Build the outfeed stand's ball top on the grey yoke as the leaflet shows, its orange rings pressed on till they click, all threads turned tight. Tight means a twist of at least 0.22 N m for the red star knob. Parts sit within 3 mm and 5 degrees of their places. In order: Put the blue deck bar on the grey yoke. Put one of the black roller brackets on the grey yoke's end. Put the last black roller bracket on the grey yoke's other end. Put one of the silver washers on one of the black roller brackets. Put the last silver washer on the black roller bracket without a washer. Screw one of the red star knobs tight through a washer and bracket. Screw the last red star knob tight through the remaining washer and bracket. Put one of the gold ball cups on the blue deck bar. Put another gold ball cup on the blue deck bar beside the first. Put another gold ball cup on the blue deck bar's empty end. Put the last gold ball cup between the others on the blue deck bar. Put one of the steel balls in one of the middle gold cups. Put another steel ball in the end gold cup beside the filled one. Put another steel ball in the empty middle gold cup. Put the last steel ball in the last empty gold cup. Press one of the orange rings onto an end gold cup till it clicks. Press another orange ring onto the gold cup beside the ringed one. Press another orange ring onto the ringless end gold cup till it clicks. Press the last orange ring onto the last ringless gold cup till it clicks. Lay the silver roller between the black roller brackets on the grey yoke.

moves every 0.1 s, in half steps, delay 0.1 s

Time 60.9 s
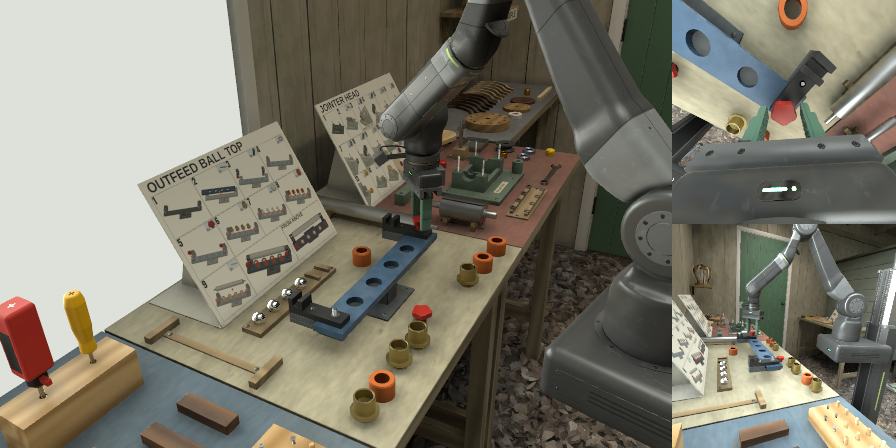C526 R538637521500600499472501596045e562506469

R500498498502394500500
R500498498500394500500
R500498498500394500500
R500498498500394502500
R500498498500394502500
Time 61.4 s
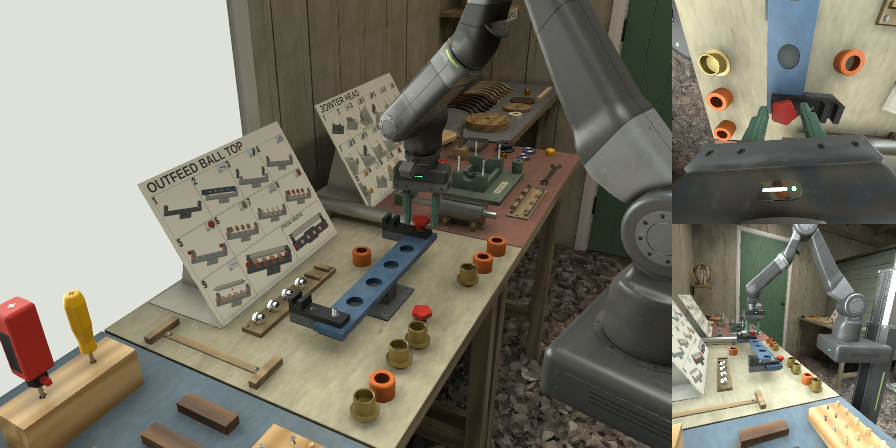C526 R538637521500600500404500527045e562506469

R502498498500402500478
R502498498500438500500
hold
hold
hold
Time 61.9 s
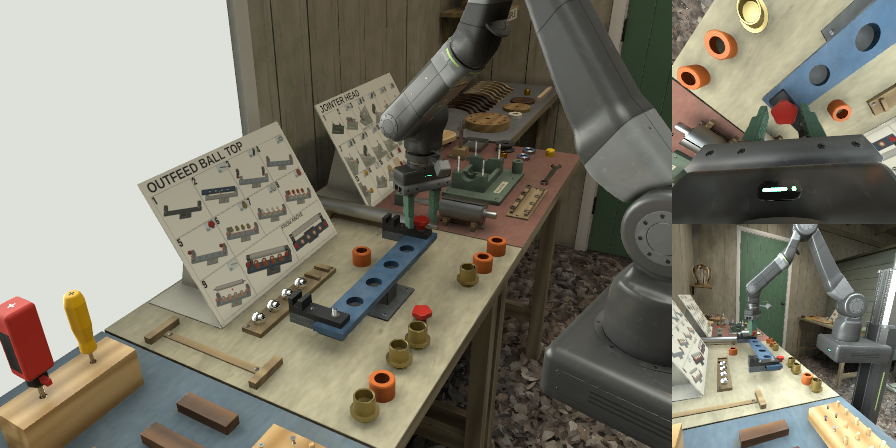C526 R538637521500600499408500460037e562506469

hold
R502500500502508500500
R502500500502544500500
R502500500500584500500
R502500500500604498500
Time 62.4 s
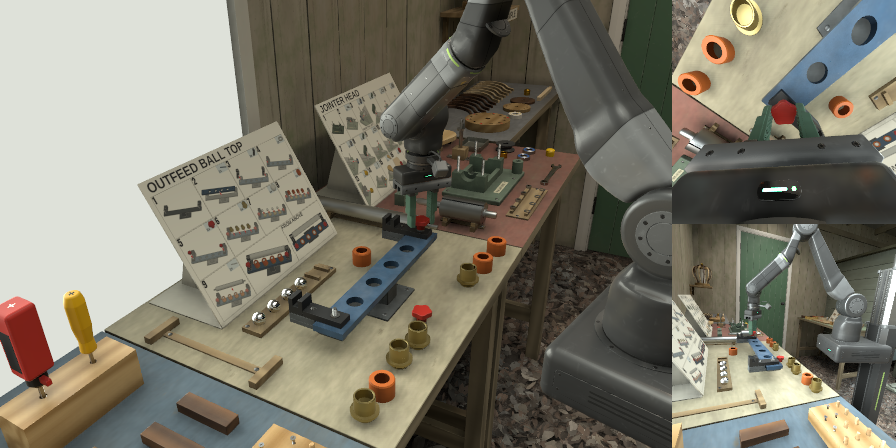C526 R538637521500600500403499474033e562506469

R502500500500608498500
R502500500500608500500
R502500500500606500500
R502498500500606498500
R502498500500608500500
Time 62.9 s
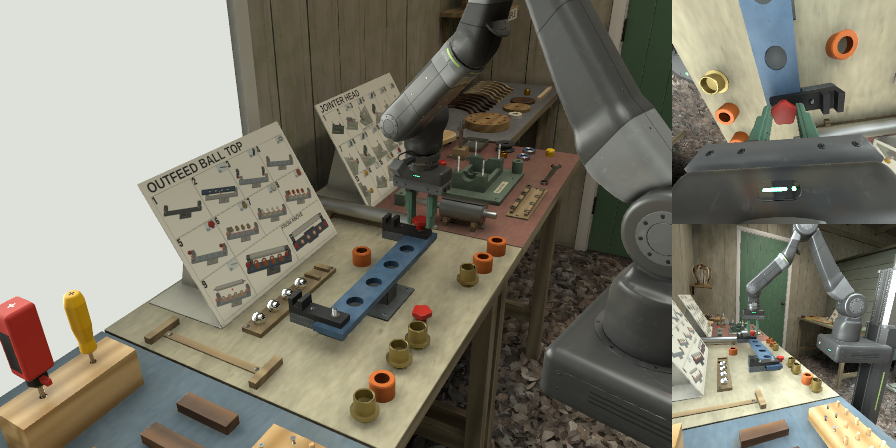C526 R538637521499600500425500566033e562506469

R502498500498608500500
R502498500498608500500
R502498500498608500500
R502498500498606500500
R502498500498606500500
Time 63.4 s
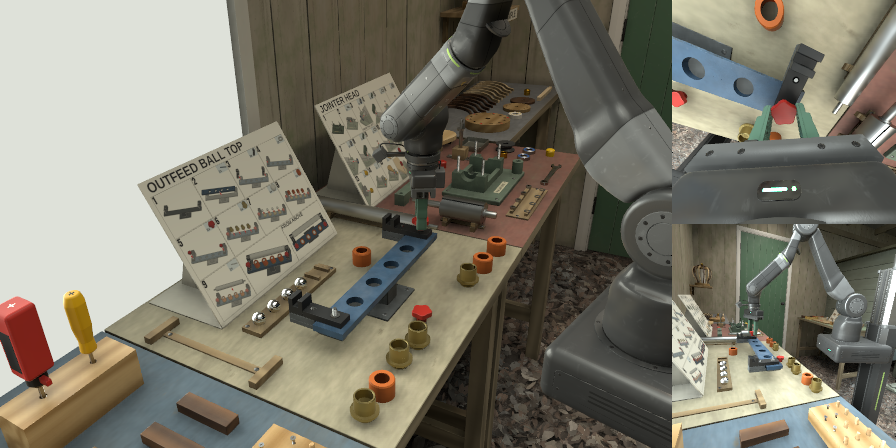C526 R538637521500600500517500599033e562506469

R502498500498608500500
R502498500498608500500
R502498500498608500500
R502498500498608502500
R502498500500608502500
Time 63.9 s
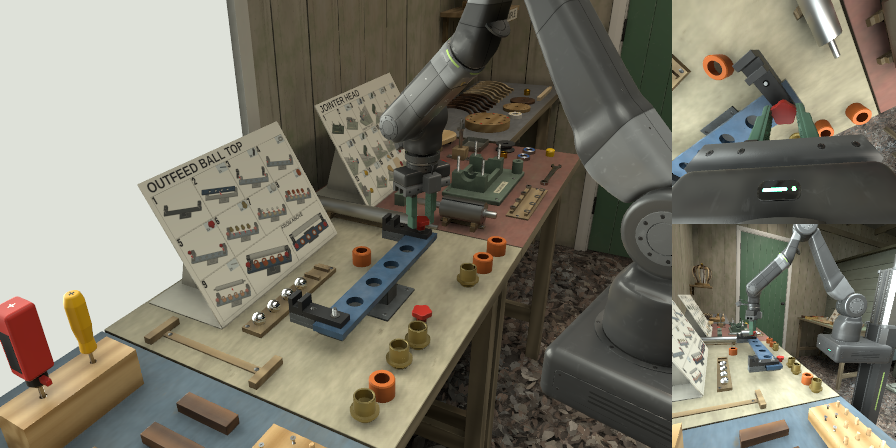C526 R538637521500600500592500538033e562506469

R502498500500608502500
R502498500500606502500
R502498500500606502500
R502498500500608502500
R502498500500608500500
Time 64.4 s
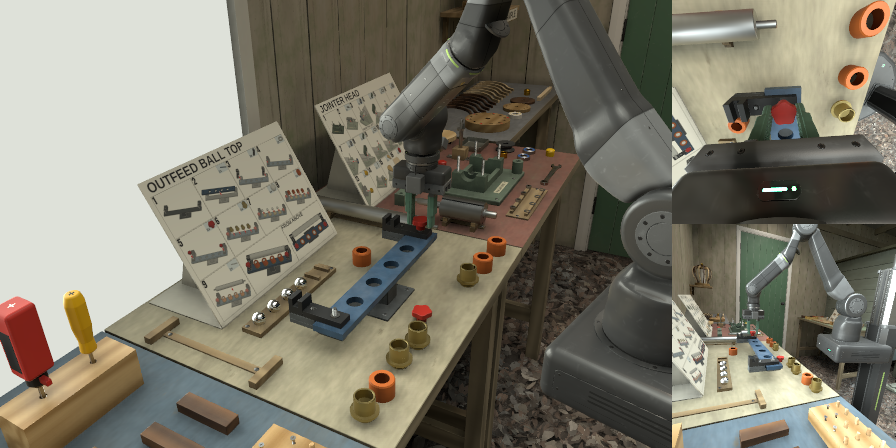C526 R538637521500600500582500442033e562506469

R502498500500608500500
R502498500500608500500
R502498500500606500500
R502498500500606500500
R502498500500600500500
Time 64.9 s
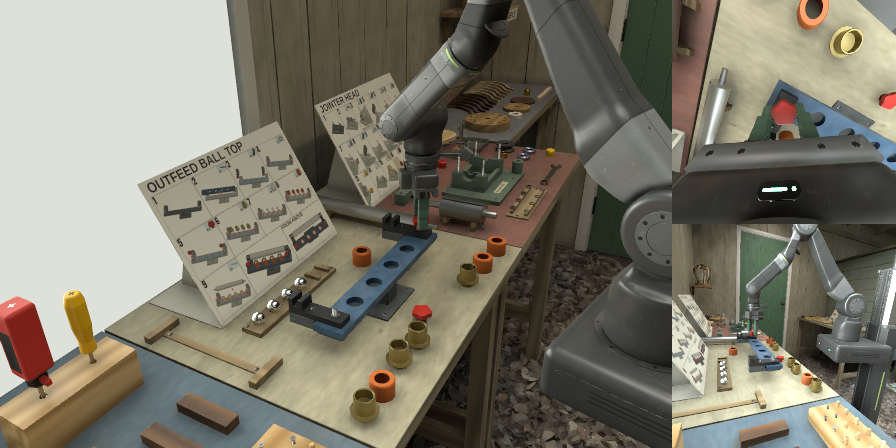C526 R538637521500600499494499400033e562506469

R502498500500562500500
R502498500500522500500
hold
hold
R502498500500500500512
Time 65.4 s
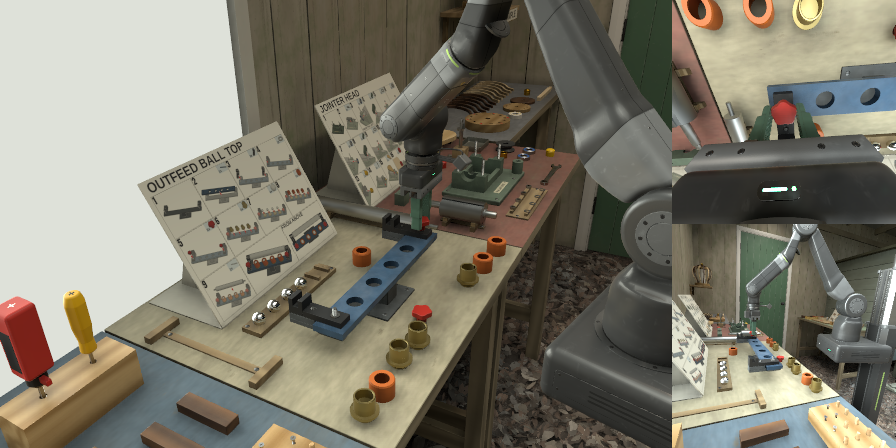C526 R538637521500600500449499414033e562506469

hold
hold
hold
hold
R500498498
R500498498500492500500
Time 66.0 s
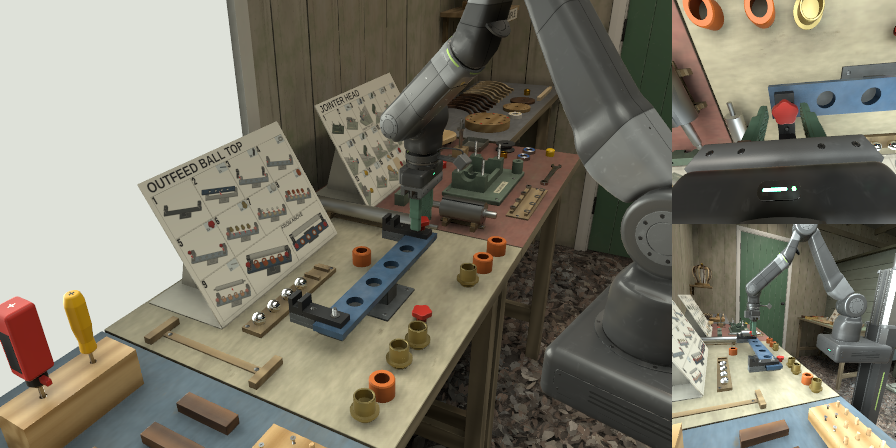C526 R538637521500600499449499414045e562506469

R500498498500456500500
R500498498502416500500
R500498498502396500500
R500498498500394500500
R502500498500394500500
